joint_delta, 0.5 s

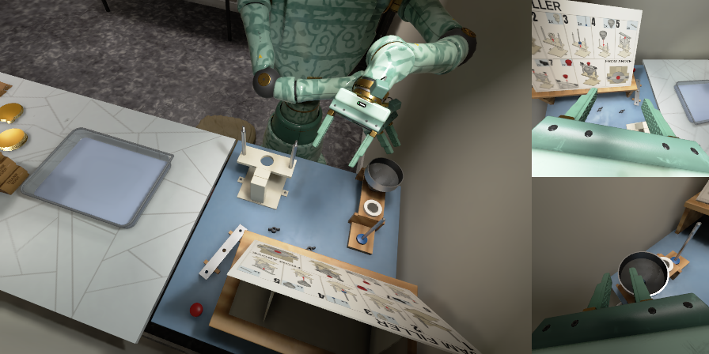R joints 61 -5 -75 88 39 -73 -117, 488 212 231, 56 57 -60, 71 -70 0, 32. L joints 96 12 -76 74 81 -70 -130, 661 -42 417, 63 -43 -65, -57 -82 -1, 78. Torso joints 351. Base. Camera 1012 -210 875, -52 4 -85, -1 100 5

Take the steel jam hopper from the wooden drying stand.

R508446499435514470515500 L500501500501500500500500 B500500500
